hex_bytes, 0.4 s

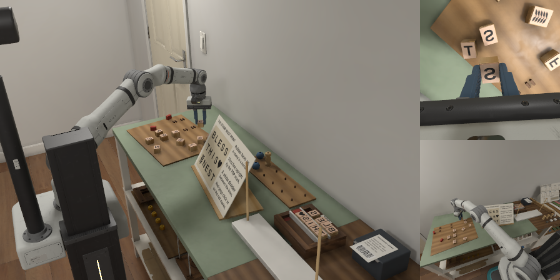R -91 879 1889, 1 100 0, -99 1 12, 27. Base. Camera 978, -2 46 89, 100 5 0

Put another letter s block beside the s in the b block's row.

A7C42D6647FF7F7331FFF800800800
